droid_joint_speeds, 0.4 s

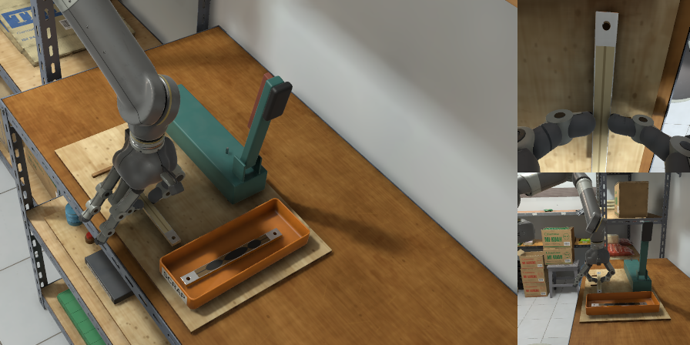R joints -15 65 -55 126 73 60 90, 400 -219 40, 3 5 -100, -87 49 0, 12, tips 0 -21 158, 30 112 167, 0 14 160, -30 111 168. Torso joints 872. Base. Camera -392 -663 1086, 67 19 -72, 38 -92 11

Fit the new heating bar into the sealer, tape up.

[-0.21, -0.13, -0.25, -0.01, -0.35, 0.10, 0.28, 1.00, 0.000, 0.003, -0.002, 0.000, -0.024, 0.014, 0.000, -0.006, -0.003, 0.000, -0.008, 0.007, 0.001, 0.000, 0.000, 0.000]
